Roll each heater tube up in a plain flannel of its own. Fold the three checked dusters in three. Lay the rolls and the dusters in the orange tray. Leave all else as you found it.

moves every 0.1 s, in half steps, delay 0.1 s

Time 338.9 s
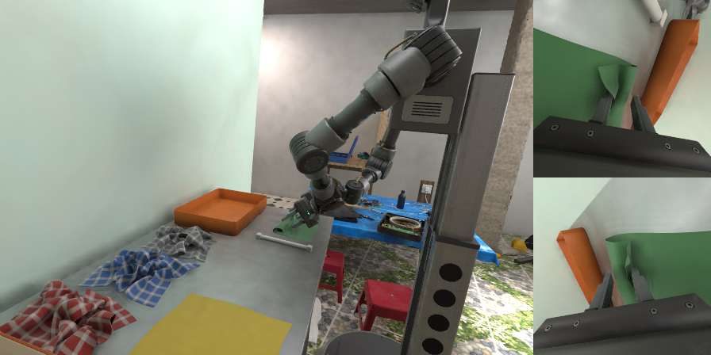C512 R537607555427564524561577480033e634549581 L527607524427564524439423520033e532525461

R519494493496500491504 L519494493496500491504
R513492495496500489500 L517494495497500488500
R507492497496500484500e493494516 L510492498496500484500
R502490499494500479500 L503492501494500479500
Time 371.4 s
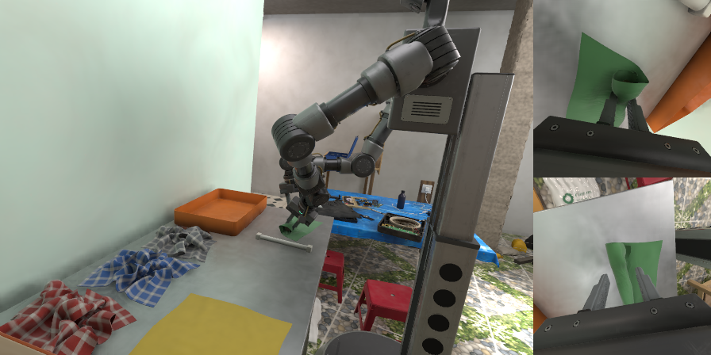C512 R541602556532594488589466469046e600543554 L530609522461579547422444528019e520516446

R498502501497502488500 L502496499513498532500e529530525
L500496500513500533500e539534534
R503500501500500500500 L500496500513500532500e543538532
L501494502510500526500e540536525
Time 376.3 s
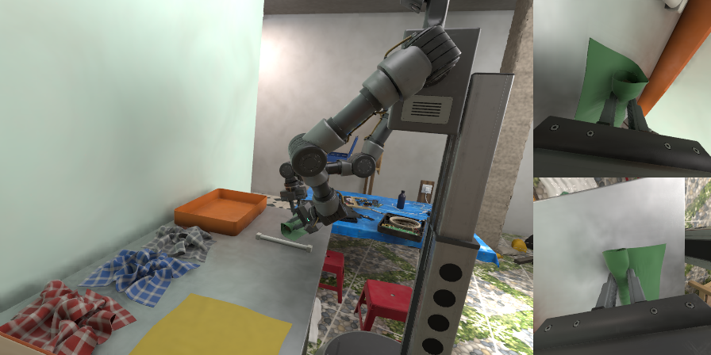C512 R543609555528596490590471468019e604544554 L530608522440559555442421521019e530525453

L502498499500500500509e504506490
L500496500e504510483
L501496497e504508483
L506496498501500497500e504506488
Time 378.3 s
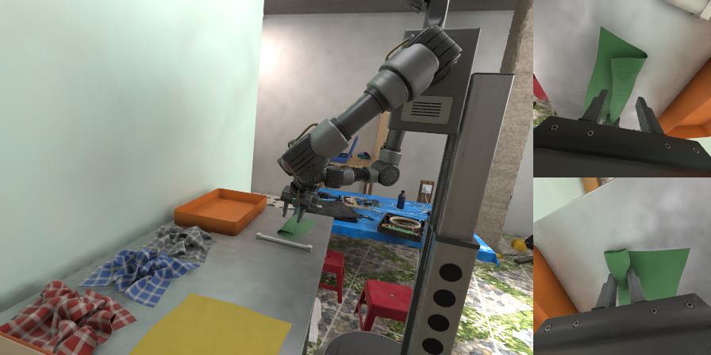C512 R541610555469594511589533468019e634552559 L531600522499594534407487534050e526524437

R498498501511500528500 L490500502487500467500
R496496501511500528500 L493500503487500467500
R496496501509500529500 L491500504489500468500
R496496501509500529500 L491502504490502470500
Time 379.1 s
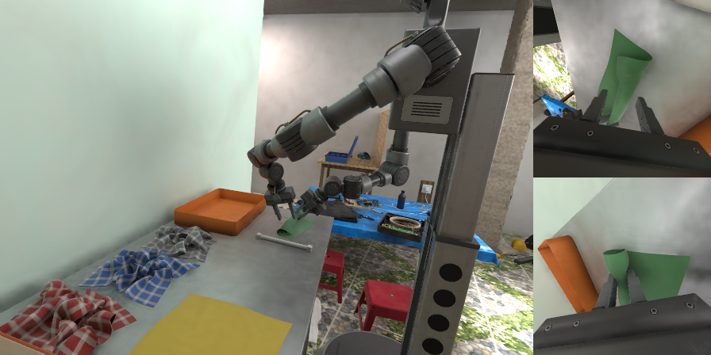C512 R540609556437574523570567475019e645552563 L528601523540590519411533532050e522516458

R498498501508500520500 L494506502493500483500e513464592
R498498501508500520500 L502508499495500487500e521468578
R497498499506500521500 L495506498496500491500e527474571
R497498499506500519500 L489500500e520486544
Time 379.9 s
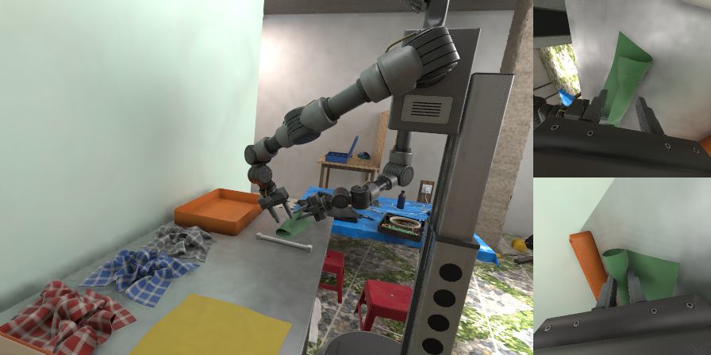C512 R540608556420553528550585482019e649552562 L526602524553584514417547530050e528506483

R500500500
hold
L502500499500500500497
L514506497498500501500
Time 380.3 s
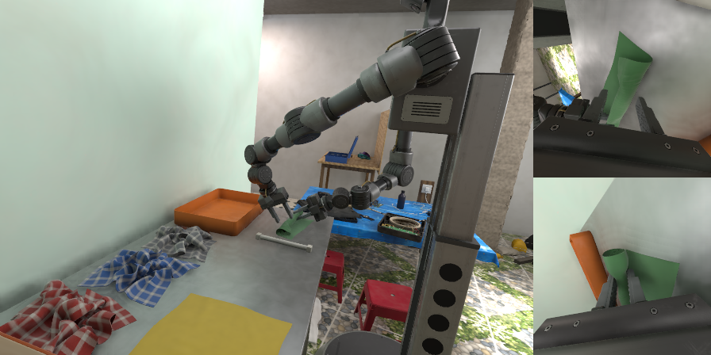C512 R540608556420553528550585482019e649552562 L526602524553584514417547530050e528506483

L516504496499500507500
L507494495500502515497e470534411
L494486491502504525500e476540393
L500488489504504531497e484536401
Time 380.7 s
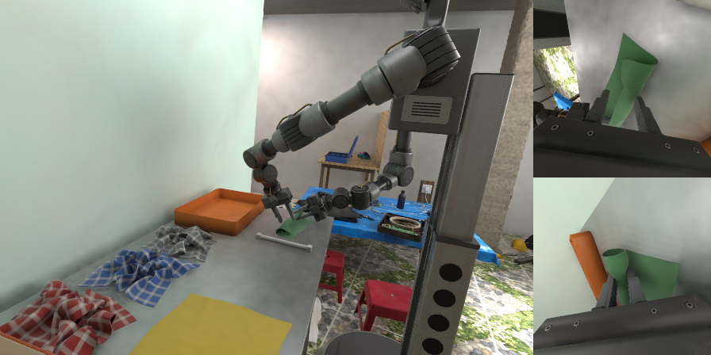C512 R540608556420553528550585482019e649552562 L528602523546588513414541531044e525510473

L513492490503502535500e488522416
L524496490502502536497e490512437
L532504489501502534500
L536514488500502532497
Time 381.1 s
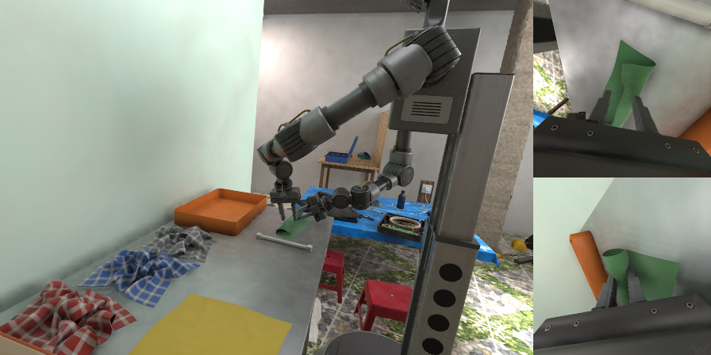C512 R540608556420553528550585482019e649552562 L532601520520597514407514533038e522517453

L530522490500502526500
L523528493499502520497
L513528495
L506524498501500502497
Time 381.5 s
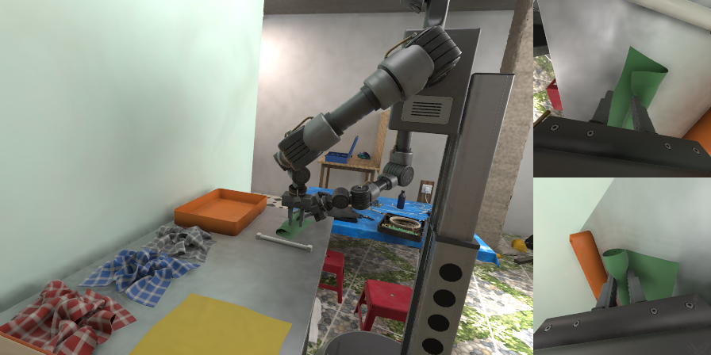C512 R540608556420553528550585482019e649552562 L537606518505599513406501534032e525521451

L502524499500500500500
L500522500500500500497
L500518500
L503514501500500500497
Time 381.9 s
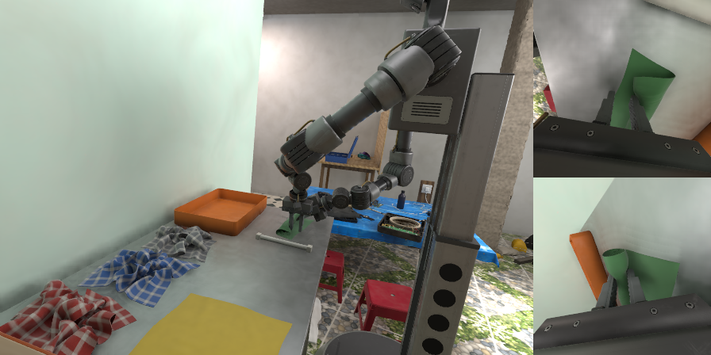C512 R540608556420553528550585482019e649552562 L537611518505599513406500534026e527523451

L502510499
L500506500500500500497
L500502500
L502500499500500500497
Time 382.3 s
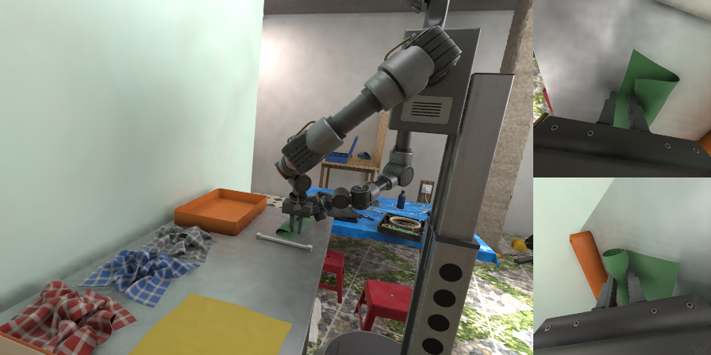C512 R540608556420553528550585482019e649552562 L537612518505599513406500534020e528524451

L504500499
L506500500500500500497
L509500501
L511500500500500500497
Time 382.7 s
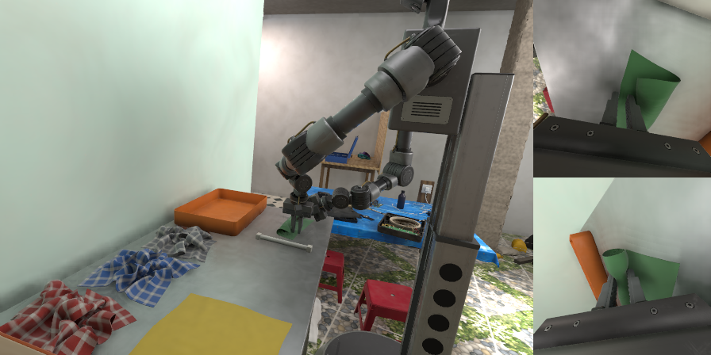C512 R540608556420553528550585482019e649552562 L538612518505599513406500534014e528524451

L512500497
L512500497500500500497
L511500500
L511500500500500500497
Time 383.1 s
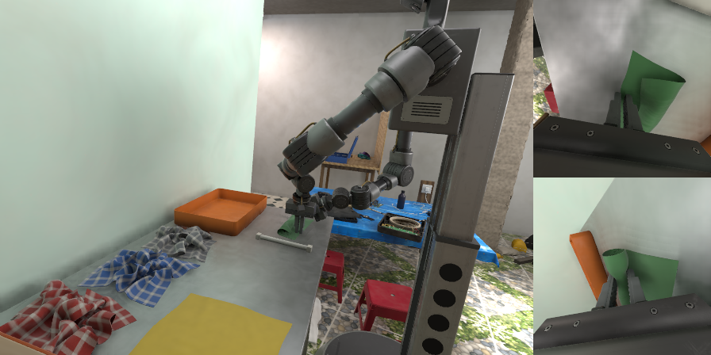C512 R540608556420553528550585482019e649552562 L541612518505599513406500534007e529525450

L511500500
L508502499500500500506
L506502500
hold
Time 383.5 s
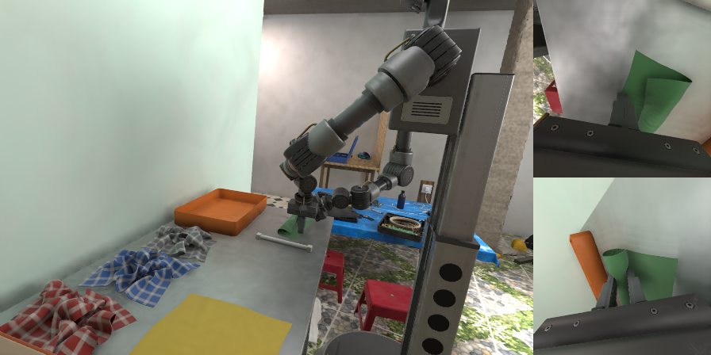C512 R540608556420553528550585482019e649552562 L543612518505599513406500534002e529525450

L502500499
L502500499
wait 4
L502500499
L504500500
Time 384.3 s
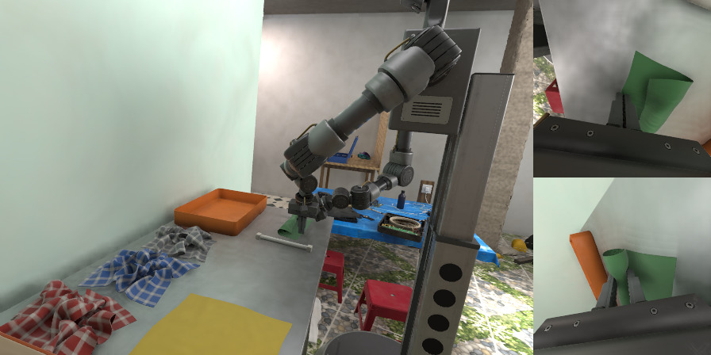C512 R540608556420553528550585482019e649552562 L543612517505599513406500534002e529526450

L506502500
L508500499
L510500498
L513502499
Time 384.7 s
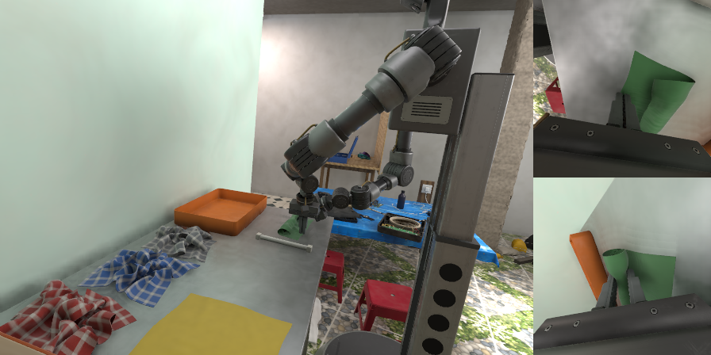C512 R540608556420553528550585482019e649552562 L544612517505599513406500534002e530526450

L513502499
L510500498
L506502500
L504502500
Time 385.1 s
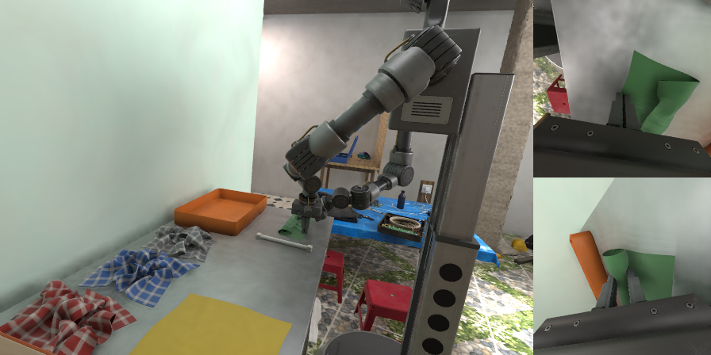C512 R540608556420553528550585482019e649552562 L547612517505599513406500534002e531527450

hold
hold
hold
L499494498
L497484499
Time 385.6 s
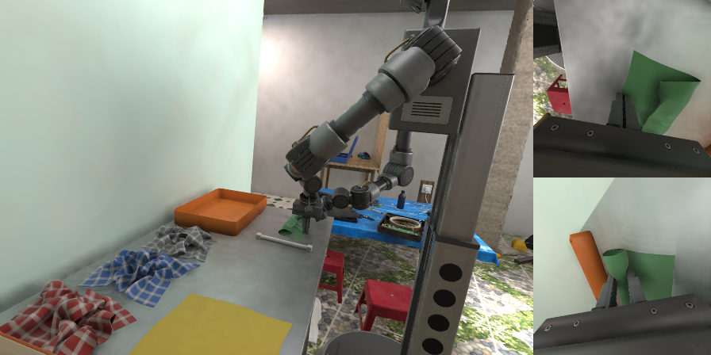C512 R540608556420553528550585482019e649552562 L547612517505599513406500534002e531527450

L494474500
L492470501501500497520
L477464507502498488500
L460462512503498480536
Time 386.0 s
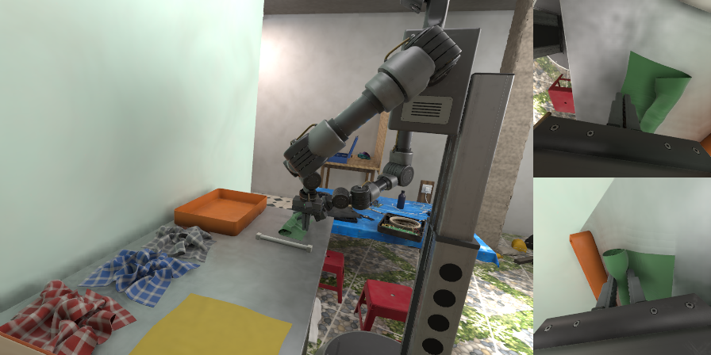C512 R540608556420553528550585482019e649552562 L546607517507599514406502534008e528524449

L444466516504500473500
L444474516503500469514
L450484516500498468500
L460498514500498468500
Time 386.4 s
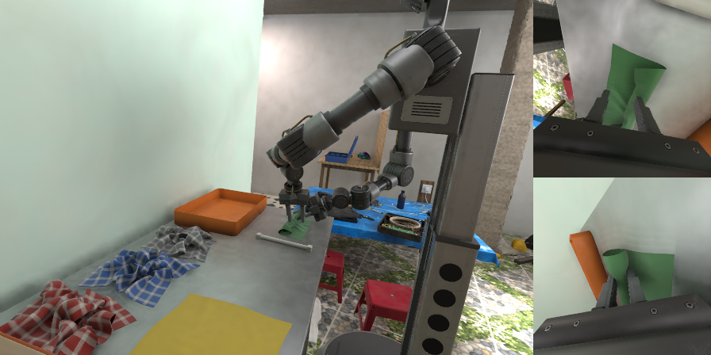C512 R540608556420553528550585482019e649552562 L536601520523596515407517533043e523519451

L470506512498498468500
L476510510496498469507
L493516503492498471500e524458618
L490512502494498481500e542460625
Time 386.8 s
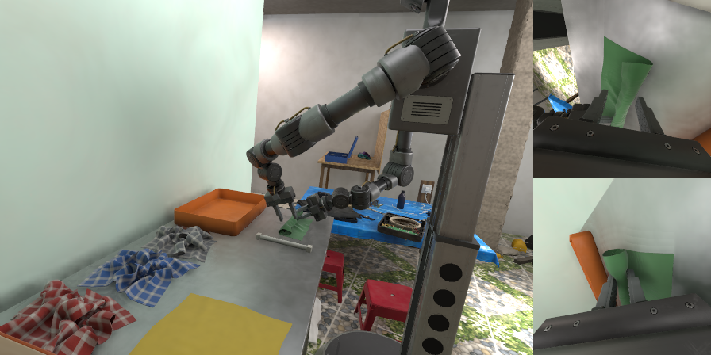C512 R540608556420553528550585482019e649552562 L529601523546588515414539532050e523512466

L477498507500498494500e539472590
L483492507e520488539
Le506498509
hold
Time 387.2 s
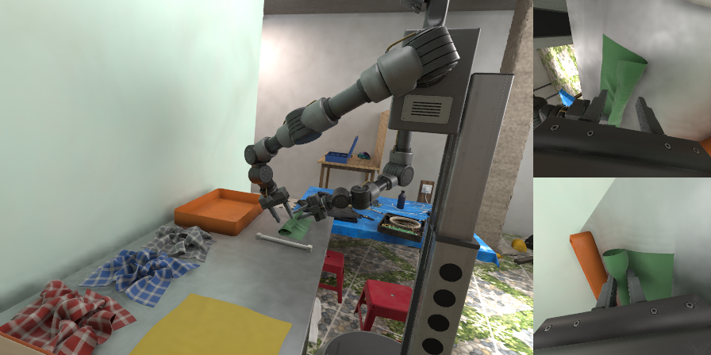C512 R540608556420553528550585482019e649552562 L527602524553584514417547530050e530506485

hold
hold
hold
hold
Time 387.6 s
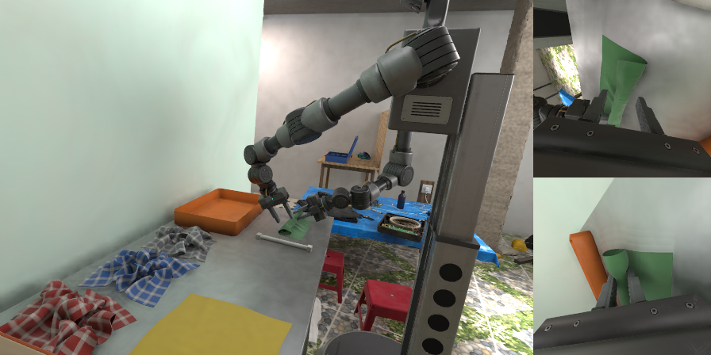C512 R540608556420553528550585482019e649552562 L526602523553584514417547530050e530507485

hold
L499504498
L501510497
L504512499
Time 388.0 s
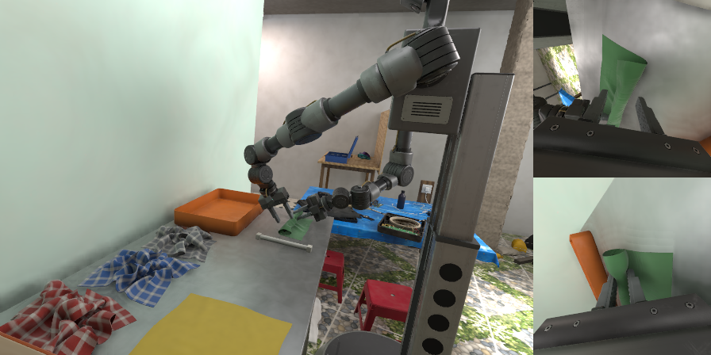C512 R540608556420553528550585482019e649552562 L526603523553584514417547530050e530507485

L504514500
L504516500
L506516498
L507514497
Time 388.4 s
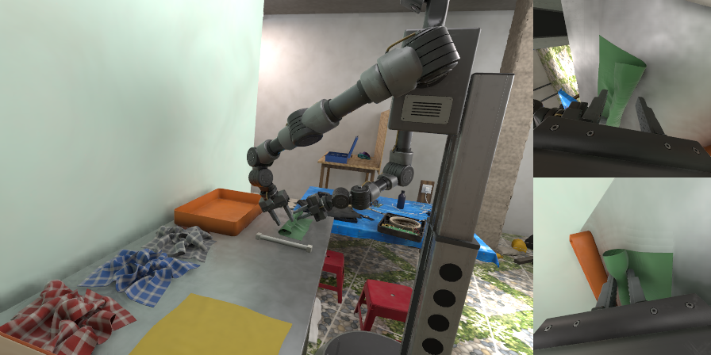C512 R540608556420553528550585482019e649552562 L527606523553584514417547530050e531508485

L507512497500498500497e498508490
L506510498
L503506497
L506504498500502500497
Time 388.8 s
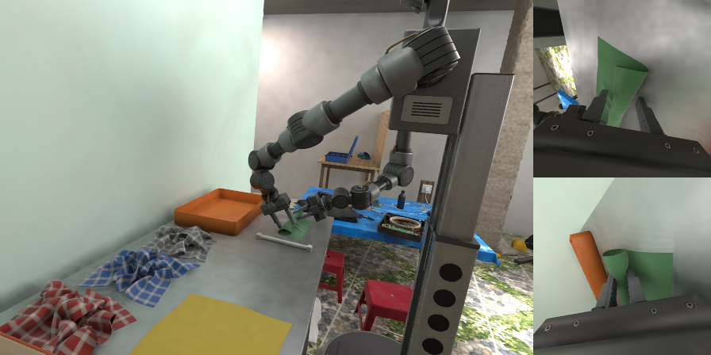C512 R540608556420553528550585482019e649552562 L529608522553584514417547529047e531510483

L506504498
L506504500500500500497
L506504500e492502486
L504502499500500500497e490500487
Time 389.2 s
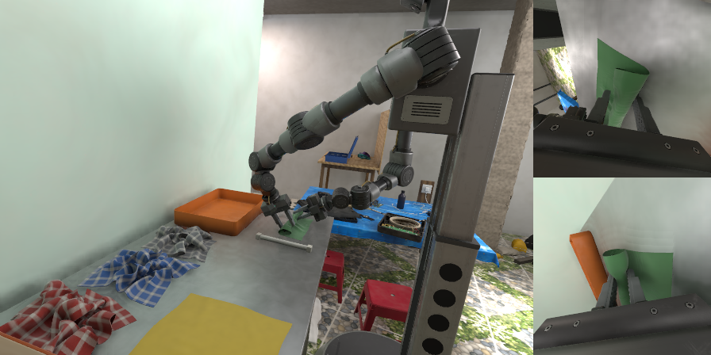C512 R540608556420553528550585482019e649552562 L530609522553584514417547530041e531510483

hold
L500502500500500500497
hold
L502500499500500500497
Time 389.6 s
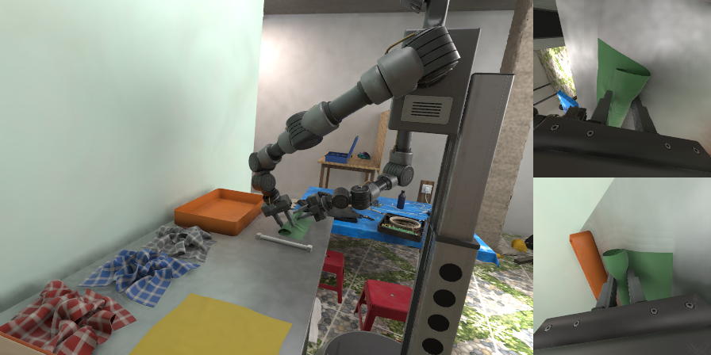C512 R540608556420553528550585482019e649552562 L530609522553584514417547530035e530510482

hold
L500500500500500500497
hold
hold
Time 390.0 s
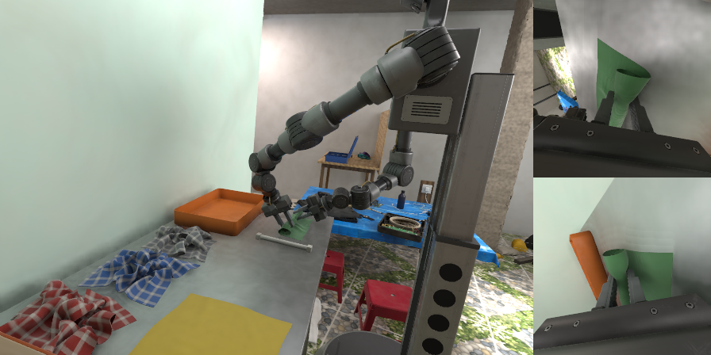C512 R540608556420553528550585482019e649552562 L530609522553584514417547530029e530510482

L500500500
hold
hold
L500500500500500500497
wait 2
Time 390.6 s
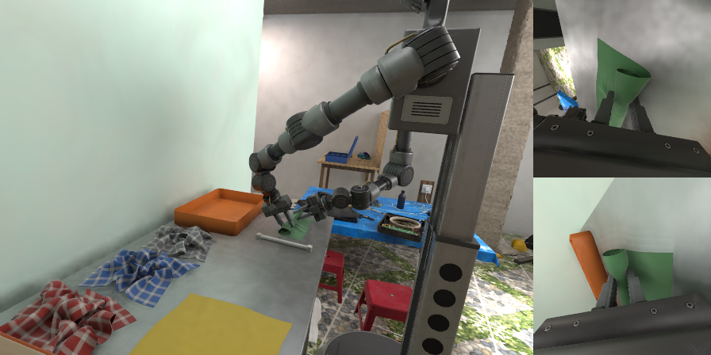C512 R540608556420553528550585482019e649552562 L530609522553584514417547530029e530510482

hold
L499500498500500500497
hold
L502500499500500500497
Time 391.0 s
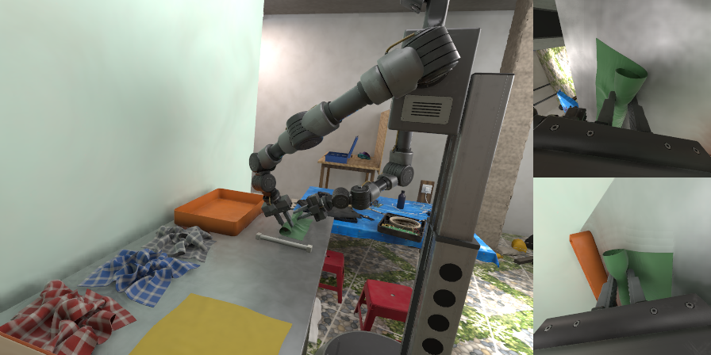C512 R540608556420553528550585482019e649552562 L530609522553584514417547530023e530510482

hold
L500500500500500500497
hold
hold
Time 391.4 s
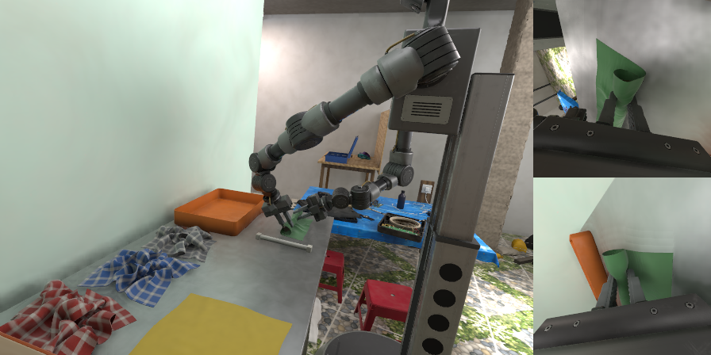C512 R540608556420553528550585482019e649552562 L530609522553584514417547530020e530510481

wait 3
R500500500500502500505
hold
R500498500500500500509
R502498499
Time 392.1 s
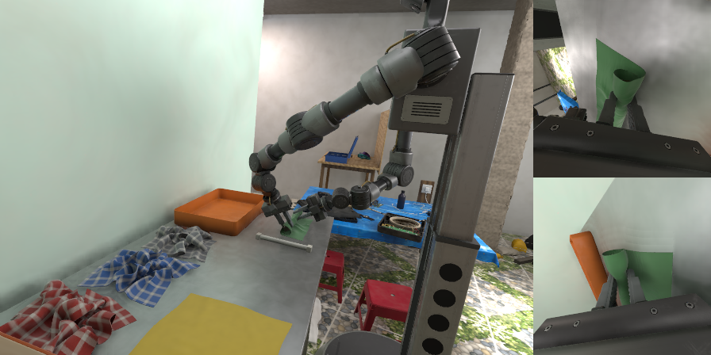C512 R540608556420553529549585482022e649552561 L530609522553584514417547530020e530510481

R504502500
R508500499499500498500
R511498496498500494505
R515494494496500491500
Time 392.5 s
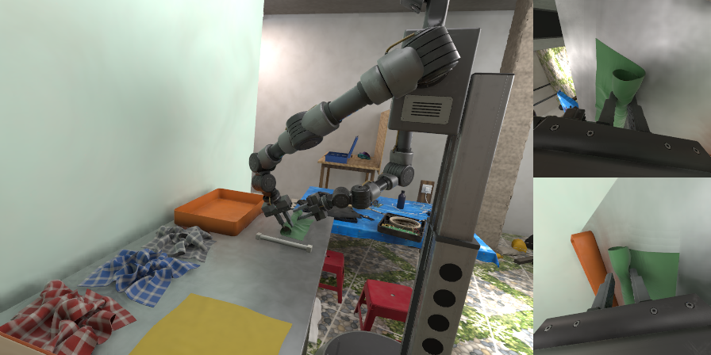C512 R540607556420553529550585482032e650552562 L530609522553584514417547530020e530510481

R519496493495500487500 L502502499
R515492494493500483500 L502502499503500507500e473508448
R511488496493500477505 L500502500507500517500e454512402
R506486498491500471500 L492498501511500528500
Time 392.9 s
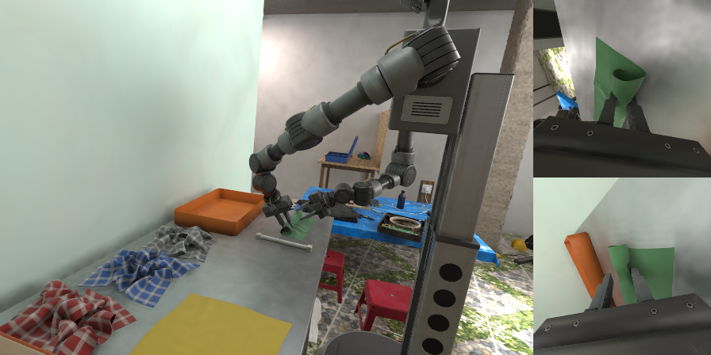C512 R544606555425561527557579479033e652552562 L531610522551585514416546530020e528511478

R503484497489500468500 L494498500513500533500
R504486499488500466500 L494498502513498533500
R503488501487500467505 L499500503513498532500
R499490503487500468500 L500502504511500528500
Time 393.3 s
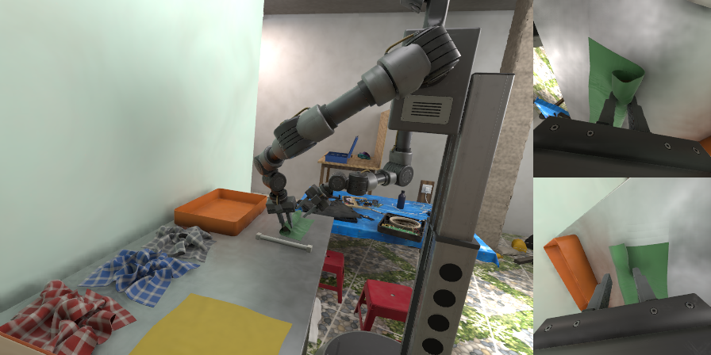C512 R545603554443580520575560473043e646552562 L529609522528593523408520533020e521515453

R494490502489500468500 L499502503511500528500
R493492503489500468500 L498502501511500528500
R492492501489500468505 L497502499511500528500
R493494503489500468500 L498502501509500529500
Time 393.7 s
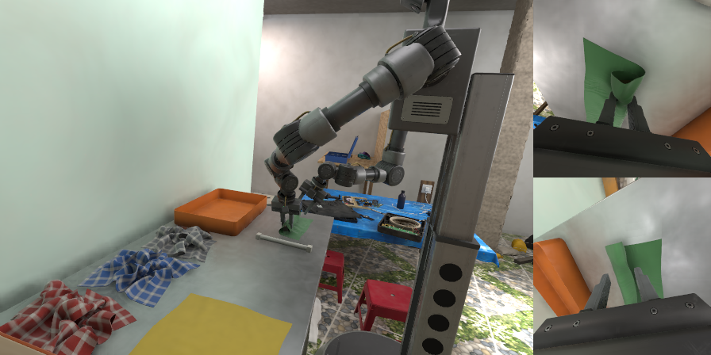C512 R544601555463592513587539469048e634552563 L529610523509595530406498534020e521518444

R491494504488500466500 L498502501510500530500
R491496504487500467500 L499502503512500530500
R489498504487500468500 L498500501511500528500
R488500503489500468500 L496498500511500528500
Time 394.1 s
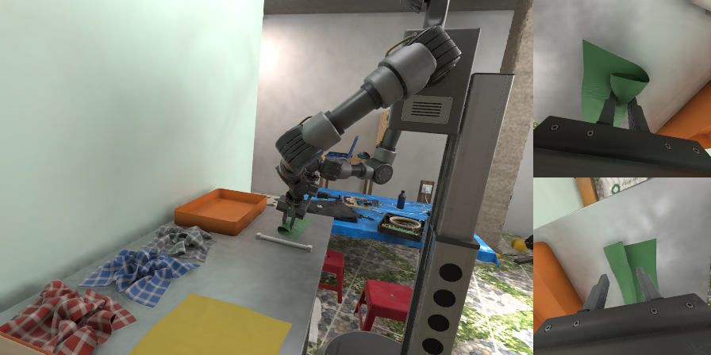C512 R542600555484599506593517467048e624551562 L528610523491593536408478533020e523520440

R486500503489500468500 L498498501512500530500e507508484
R487500505489500468500 L498496501510500530500
R490502506490500470500 L497496503509500529500
R490504506489500468500 L496496501511498528500
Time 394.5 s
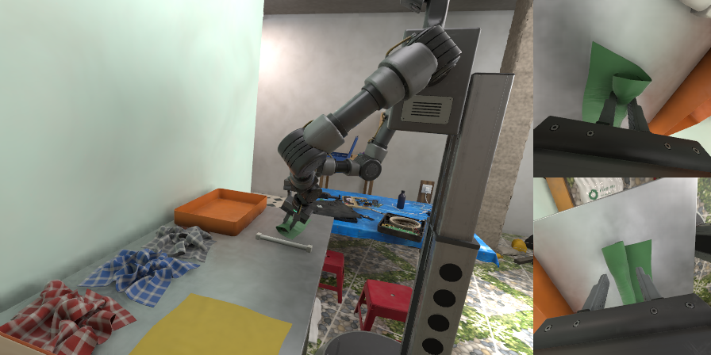C512 R539600556508600497594492466048e610547559 L528609523472586543415456531020e525522436

R491508504487502467500 L498494501512498530500
R492508501489500472500 L498494501513500532500
R494506500494500479500 L497494503513500533500e518516538
R496502501497500488500 L496494501513500532500e529526529
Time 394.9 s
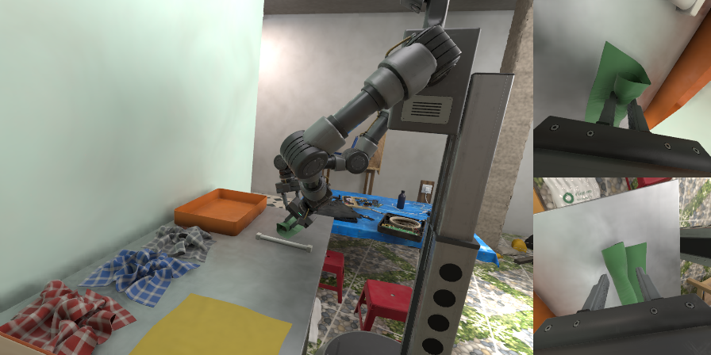C512 R537601557532594488589466468048e593539556 L527609523452572550429435526020e527525441

L498496501510498524500e535530518
L498496501506498515500
hold
hold
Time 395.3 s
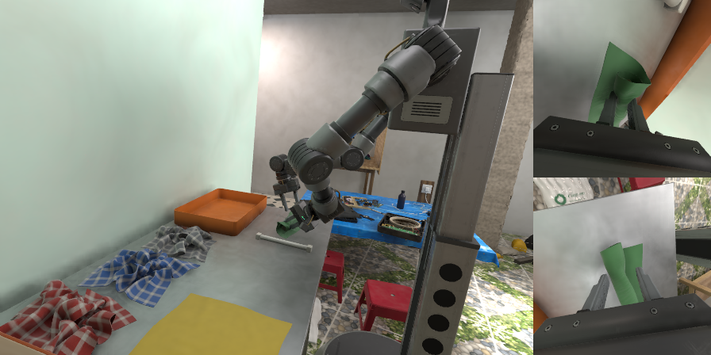C512 R537602557535593487587463468048e592538556 L527608523442562554439424522020e532529444

hold
hold
hold
R496506501500500500508
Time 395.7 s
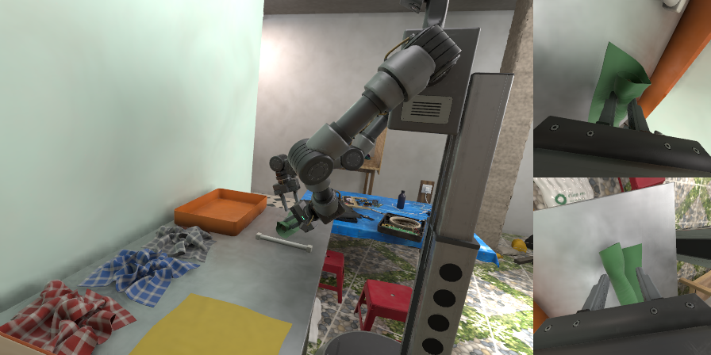C512 R537602557535593488587463468048e592538556 L527608523442561553439424522020e532529444

R491514504
R489518504
R493518503
R500518500
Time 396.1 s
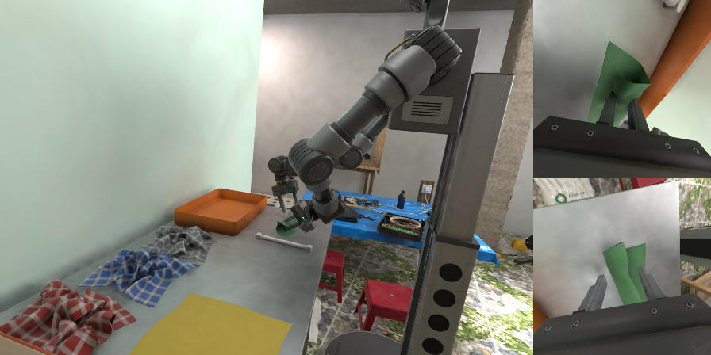C512 R535605558535593487587463468056e589536555 L527608523442561553439424522020e532529444

R504518499
R507516497
R507514497500500500497
R507510497
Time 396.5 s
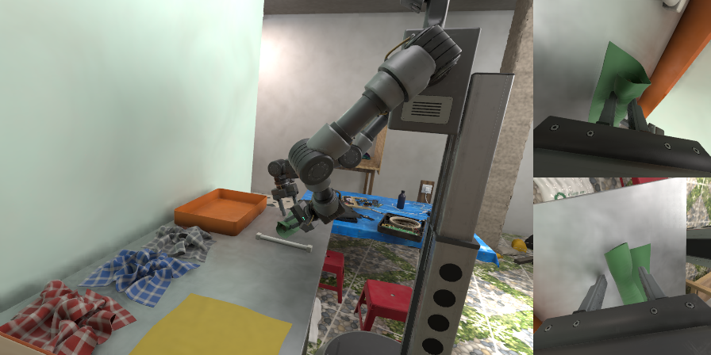C512 R536608557535593488587463468056e589536554 L527608523442561554439424522020e532529444

R507506497
R507502497500500500497
R508502499
R506502500500500500497
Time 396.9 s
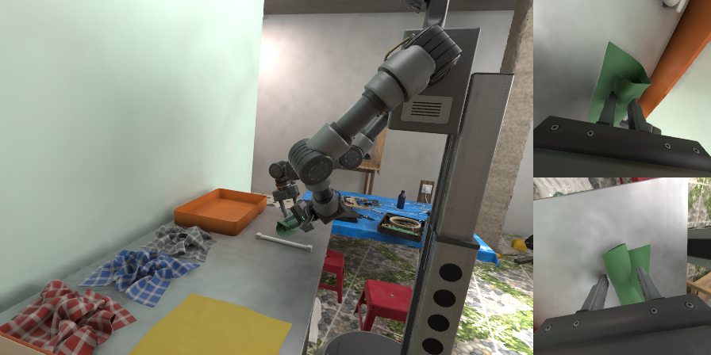C512 R537609557535593487587463468050e590537554 L527608523442561554439424522020e532529444

Re512508502
R502500499500500500497
R504500499
R504500499500500500497
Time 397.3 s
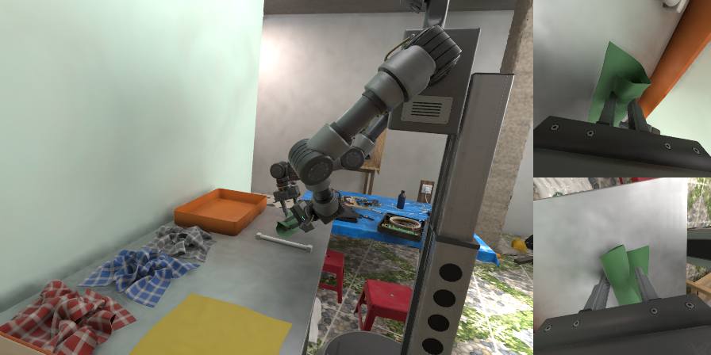C512 R538610557535593488587463468044e592538554 L527608523442561554439424522020e532529444

R504502499
R504500499500500500497
hold
R500500500500500500497
